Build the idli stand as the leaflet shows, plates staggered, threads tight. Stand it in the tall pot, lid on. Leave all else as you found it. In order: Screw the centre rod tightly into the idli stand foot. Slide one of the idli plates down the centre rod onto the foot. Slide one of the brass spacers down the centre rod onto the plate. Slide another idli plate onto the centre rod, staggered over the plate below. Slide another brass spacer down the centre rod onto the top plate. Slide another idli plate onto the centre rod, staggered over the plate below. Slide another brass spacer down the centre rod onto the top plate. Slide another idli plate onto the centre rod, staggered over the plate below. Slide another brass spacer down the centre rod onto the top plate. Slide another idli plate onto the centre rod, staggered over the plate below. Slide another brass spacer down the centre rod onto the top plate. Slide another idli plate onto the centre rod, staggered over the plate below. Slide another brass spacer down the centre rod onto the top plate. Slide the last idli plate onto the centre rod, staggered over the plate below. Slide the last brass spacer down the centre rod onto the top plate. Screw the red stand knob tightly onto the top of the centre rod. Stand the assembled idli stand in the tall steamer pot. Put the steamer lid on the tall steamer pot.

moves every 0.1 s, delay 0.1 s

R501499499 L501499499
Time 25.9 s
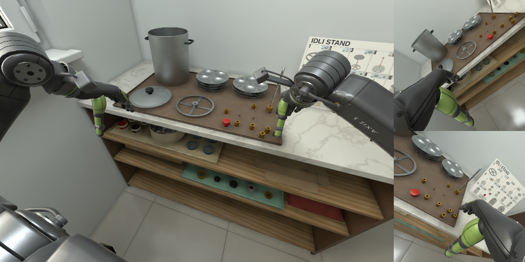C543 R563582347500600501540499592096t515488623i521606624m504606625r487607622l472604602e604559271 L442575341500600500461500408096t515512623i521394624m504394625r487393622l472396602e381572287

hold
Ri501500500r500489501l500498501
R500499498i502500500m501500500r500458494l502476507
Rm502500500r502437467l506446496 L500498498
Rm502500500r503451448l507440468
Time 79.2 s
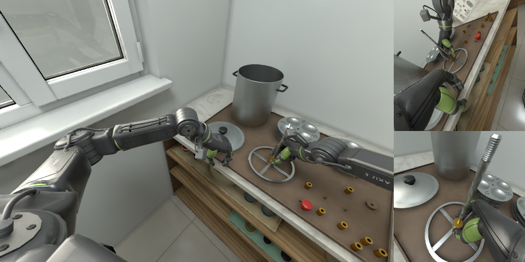C543 R577633351459591509541510591025t515532624i523572625m507572625r490540566l479539559e615560258 L518625341500600500402500479024t515473624i524434625m506434625r490460566l479461560e422586321

R498499497500536499500t501507498i500496499m500495499r500500497
R499498497500542499500t501507498i499495499m500494499r500500497l501501498
R499498497500545500500t501508498r500500497l501500498
R498498497500547500500t501510497i499495499r500500497l500500498
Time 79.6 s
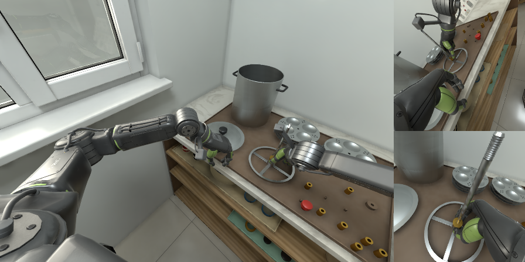C543 R576633351469591527581510558022t515534624i524571625m506571625r490540562l479540556e611563262 L518625341500600500402500479024t515473624i524434625m506434625r490460566l479461560e422586321

R497498497500548499500t502511496i499495499r500500497l500500498
R497498498500548499500t502512496i499494499m500494498l500500498
R497498498500548499500r500501498l500501498
R497497498500546499500l500501498
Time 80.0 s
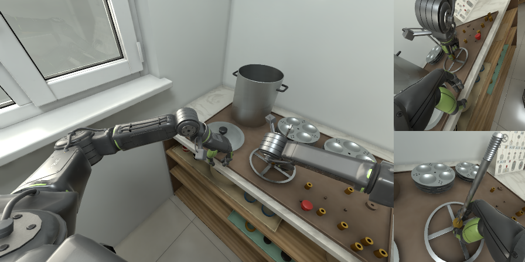C543 R576633351495591541599510490022t515534624i524570625m506570625r490540559l479540553e596568274 L518625340500600500402500479024t515473624i524434625m506434625r490460566l479461560e422586320

R497497499500542499500
R498497500500539500500r499501499l500501499
R499497499500531500500
R500497499500522499500
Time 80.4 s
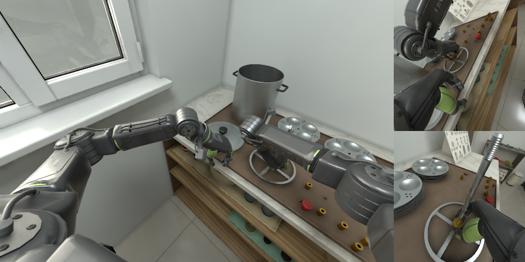C543 R575633351521591535572510431022t514534624i524570625m506570625r490541557l478541551e575572284 L518625340500600500402500479024t515473624i524434625m506434625r490460566l479461560e422586320

R500497499500518499500r500502499
R500497498500513500500
R501497498501506500500
hold
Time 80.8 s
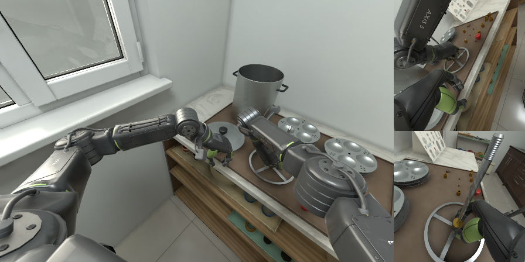C543 R575634351530591527550509414022t514534624i524570625m506570625r490543556l478542551e558572287 L518625340500600500402500479024t515473624i524434625m506434625r490460566l479461560e422586320

R502497497
hold
hold
hold
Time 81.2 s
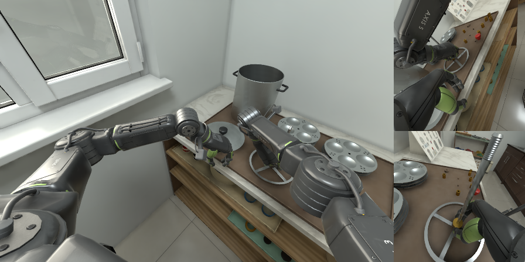C543 R576634351531591527549510413022t515534624i524570625m506570625r490543556l478542551e558572287 L518625340500600500402500479024t515473624i524434625m506434625r490460566l479461560e422586320

Rt502509498i499495499m500495499
Rt501503500i500498500m500498500
R500496497t500499500i500501500m500501500
Rt500497500i500503500m500503500
Rt500495500i500505500m500505500
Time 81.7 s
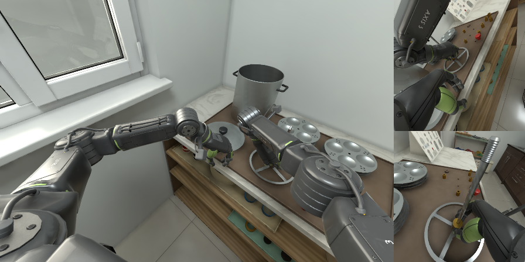C543 R576633351531591528549510413025t514532624i524572625m506572626r490543556l478542551e558572287 L518625340500600500402500479024t515473624i524434625m506434625r490460566l479461560e422586320

Rt500496500
Rt500493500i500499500m500499500r500498503l500500502
Rt500493500r500497504l500499503
R501500497500499500500r500498506l501497504
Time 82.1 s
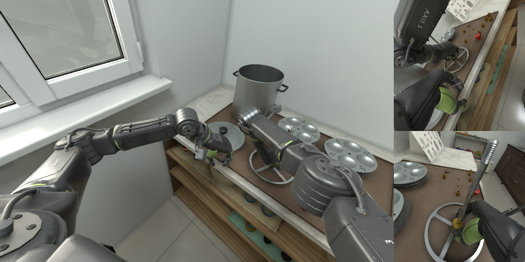C543 R576633351531591528549510413034t514526624i524574625m506574626r490542558l478541552e558572287 L518625340500600500402500479024t515473624i524434625m506434625r490460566l479461560e422586320

R501499497500493499500l501498505
R501499496501486498500t501498500l500500503
R502499496501483498500r500500502l500500503
R503500496501477498500r500500502
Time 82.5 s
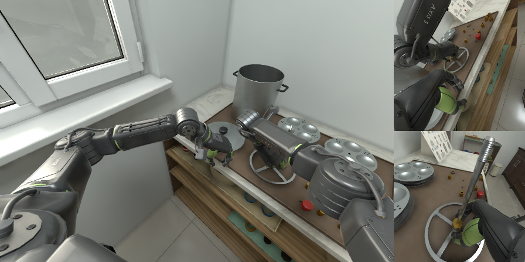C543 R576633351529590533561509421037t515521624i524573625m506573626r490540563l478540557e567572286 L518625340500600500402500479024t515473624i524434625m506434625r490460566l479461560e422586320

R502499496502470498500r500500502
R503499496502465498500r500500502l500500501
R503499497503460499500
R504500497503456499500 L503500499
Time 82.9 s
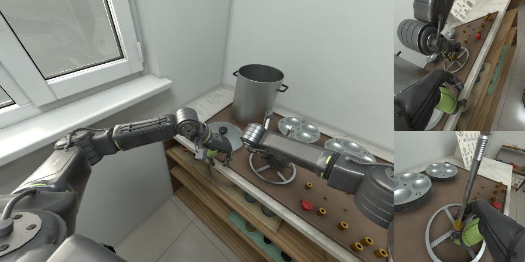C543 R576633350513588545591508459037t515521624i524573625m506573626r490540565l478539559e585570281 L518625340500600500402500479024t515473624i524434625m506434625r490460566l479461560e422586320

R504500498504455499500 L511501501
R503500498504455500500l501500500 L522504503
R503500499504455501500 L536507506
R504500500504454502500 L546509509501500500500
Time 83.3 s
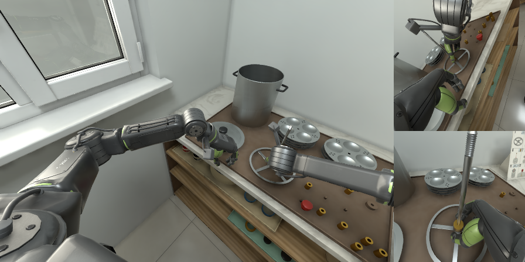C543 R576633351481585548596507526037t515521624i524573625m506573626r490540566l479539559e605565268 L525627342500600499402500479024t515473624i524434625m506434625r490460566l479461560e427587322

R504500501504454503500 L550510510
R504499502503458503500 L545510508
R503498502503468503500 L530506505
R500497502503477503500 L516503503501500499500
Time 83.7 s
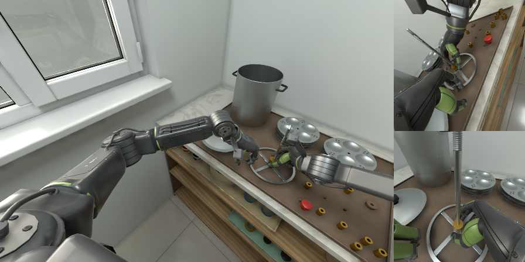C543 R576634350452583529560507580037t515521624i524573625m506573626r490540566l479539559e616560256 L545632346499600500402499479024t515473624i524434625m506434625r490460566l479461560e446590325

R498499501501480502500 L511502502
R500497504502481501500 L511502502
R503494506504484501500e474471526 L509502502
R502495503502488501500e491497509 L505503501
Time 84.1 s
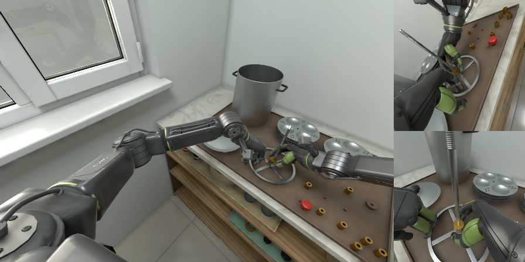C543 R577633352443580516533504594037t515521624i524573625m506573626r490540566l479539559e610547263 L551633347500600500402500479024t515473624i524434625m506434625r490460566l479461560e454590325

R500502496499489502500e497507504 L504503499
R501500498500490502500e495505505 L503502499
R500499500501490501500 L502503500
R498498501501491501500 L502504500
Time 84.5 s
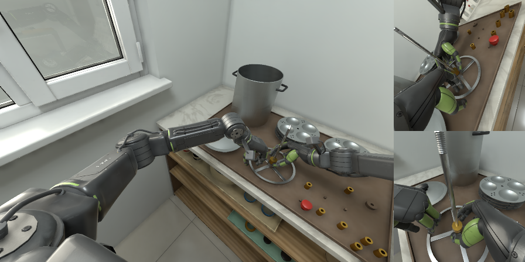C543 R577633351439579507517505598037t515521624i524573625m506573626r490540566l479539559e607547266 L552635348500600500402500479024t515473624i524434625m506434625r490460566l479461560e456591324

R498500499 L501507500
R499500499500499500500 L500509499t500495500i500505500m500505500
L500510499
L500508499t500495500i500505500m500505500
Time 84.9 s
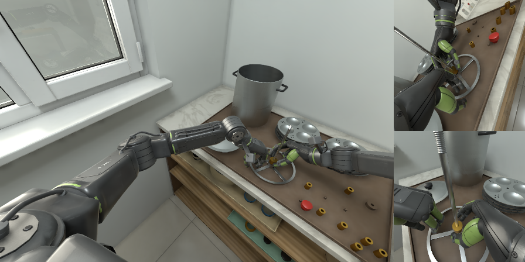C543 R577633351438578503511504599037t515521624i524573625m506573626r490540566l479539559e606548267 L553639348500600500402500479019t515470624i524436625m506436625r490460566l479461560e457592323

L499504499t500496500i500505500m500505500
Lt500496500i500505500m500505500
Lt500496500i500505500m500505500
Lt500496500i500505500m500505500
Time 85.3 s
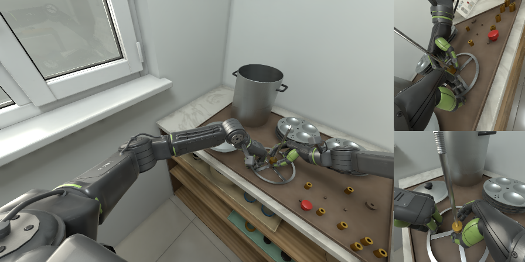C543 R577633351438578503511504599037t515521624i524573625m506573626r490540566l479539559e606548267 L553641348500600500402500479008t515465624i524442626m506442625r490460566l479461560e457593323

Lt500496500i500502500m500500499
Lt500496500i500500499m500499499
Lt501490497i498506498m500506498l500500499
Lt502477490i497514495m499513495r500500497l501500498
Lt505466481i495520491m498519490l501500497
